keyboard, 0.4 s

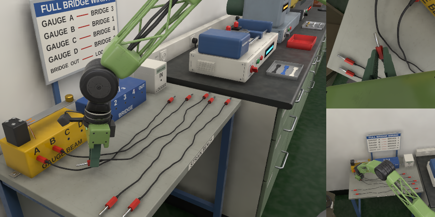R -187 503 629, -16 98 -6, -32 0 95, 14. Base. Camera 542, 0 47 88, 100 0 0

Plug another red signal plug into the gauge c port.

> a21 r14 w37 e27 x8
